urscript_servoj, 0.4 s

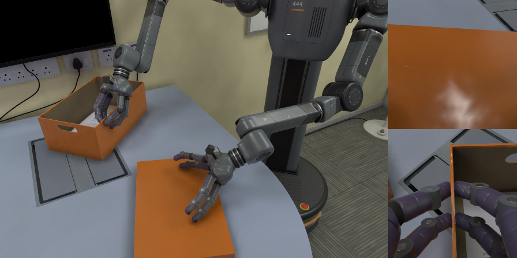R joints 24 110 -66 108 39 -1 150, 580 -646 126, 71 -2 -70, -2 -100 0, 0, tips 22 -7 175, 22 8 175, -22 8 175, -22 -7 175. L joints 36 -8 -50 63 46 -33 63, 745 -305 51, 43 -78 -46, -88 -48 -1, 151, tips 22 115 156, 22 -115 159, -22 -114 160, -22 118 157. Torso joints 615. Camera 1373 -74 716, -80 -24 -56, -29 96 0
servoj([0.4111, 1.9113, -1.1591, 1.8882, 0.6781, -0.0254, 2.6143]) # right
rq_move(255) # right
set_thumb([0.022, -0.007, 0.175]) # right
set_index([0.022, 0.008, 0.175]) # right
set_middle([-0.022, 0.008, 0.175]) # right
set_ring([-0.022, -0.007, 0.175]) # right
servoj([0.6297, -0.1337, -0.8648, 1.0991, 0.7993, -0.5778, 1.1006]) # left
rq_move(0) # left
set_thumb([0.022, 0.115, 0.156]) # left
set_index([0.022, -0.115, 0.159]) # left
set_middle([-0.022, -0.114, 0.160]) # left
set_ring([-0.022, 0.118, 0.157]) # left
set_torso([0.615])

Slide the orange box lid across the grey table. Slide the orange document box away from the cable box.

servoj([0.4751, 1.7722, -1.0894, 1.9307, 0.6560, -0.2733, 2.6399]) # right
set_thumb([0.022, 0.020, 0.158]) # right
set_index([0.022, -0.031, 0.149]) # right
set_middle([-0.022, -0.032, 0.148]) # right
set_ring([-0.022, 0.031, 0.149]) # right
servoj([0.6547, 0.0074, -0.8089, 1.1495, 1.0720, -0.6652, 0.8668]) # left
set_index([0.022, -0.116, 0.158]) # left
set_middle([-0.022, -0.118, 0.158]) # left
set_ring([-0.022, 0.115, 0.158]) # left
